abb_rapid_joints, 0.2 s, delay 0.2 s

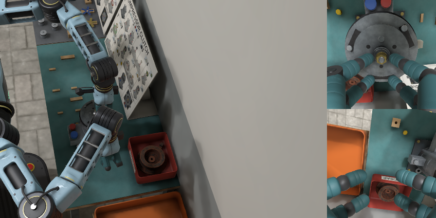R joints 115 82 -101 126 -79 99 129, 369 -315 237, 0 0 -100, -9 100 0, 32, tips 19 -24 109, 19 24 109, -19 24 110, -19 -24 109. L joints 102 -6 -96 75 -77 86 159, 420 -115 202, 0 0 -100, 18 98 0, 20, tips 19 18 131, 19 -18 131, -19 -18 131, -19 18 131. Torso joints 695. Base. Camera 135 -960 1553, 30 48 -82, 93 -35 13
T_ROB_R: MoveAbsJ [114.6,81.7,-100.8,125.6,-79.2,98.9,129.5], vmax, fine, tool0;
T_ROB_R: g_MoveTo 32.3;
T_ROB_R: Set_thumb [18.6,-24.5,109.1];
T_ROB_R: Set_index [18.6,24.0,109.0];
T_ROB_R: Set_middle [-18.6,24.2,109.5];
T_ROB_R: Set_ring [-18.6,-23.7,108.6];
T_ROB_L: MoveAbsJ [101.7,-5.9,-95.8,74.5,-76.9,86.4,158.8], vmax, fine, tool0;
T_ROB_L: g_MoveTo 20.4;
T_ROB_L: Set_thumb [18.8,18.1,130.7];
T_ROB_L: Set_index [18.6,-18.5,130.9];
T_ROB_L: Set_middle [-18.6,-18.0,131.0];
T_ROB_L: Set_ring [-18.6,18.0,131.0];
Set_torso [695.2];
Set_base [0.0,0.0,0.0];

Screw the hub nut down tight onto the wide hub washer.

T_ROB_R: g_MoveTo 32.5;
T_ROB_R: Set_thumb [18.6,-24.6,109.2];
T_ROB_R: Set_index [18.6,24.2,109.0];
T_ROB_R: Set_middle [-18.6,24.1,109.7];
T_ROB_R: Set_ring [-18.6,-24.3,108.3];
T_ROB_L: MoveAbsJ [101.9,-5.9,-95.9,74.3,-76.6,86.4,162.5], vmax, fine, tool0;
T_ROB_L: g_MoveTo 11.6;
T_ROB_L: Set_thumb [18.8,14.1,130.7];
T_ROB_L: Set_index [18.6,-13.5,130.9];
T_ROB_L: Set_middle [-18.6,-13.0,131.0];
T_ROB_L: Set_ring [-18.6,13.0,131.0];
Set_base [-0.1,0.1,0.0];
